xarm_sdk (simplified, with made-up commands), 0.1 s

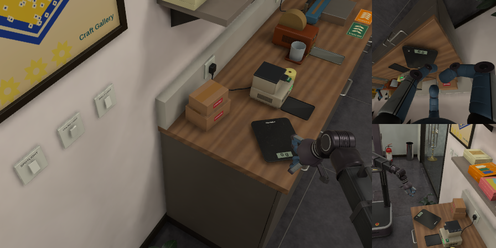R 573 492 1015, 26 40 -88, -48 84 24, 10, tips 0 0 147, 17 9 108, -17 10 108. Camera -251 374 2003, 56 38 -74, 57 -82 0
arm.set_servo_cartesian([573.3, 491.6, 1015.0, 164.6, 24.4, -156.7])
arm.set_gripper_position(58)
arm.move_thumb(0.0, 0.1, 146.7)
arm.move_index(16.8, 9.3, 108.4)
arm.move_middle(-16.7, 9.6, 108.0)

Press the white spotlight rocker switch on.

arm.set_servo_cartesian([517.8, 527.3, 1029.2, 162.0, 30.6, -151.9])
arm.set_gripper_position(56)
arm.move_index(17.0, 9.3, 108.4)
arm.move_middle(-16.9, 9.7, 108.5)
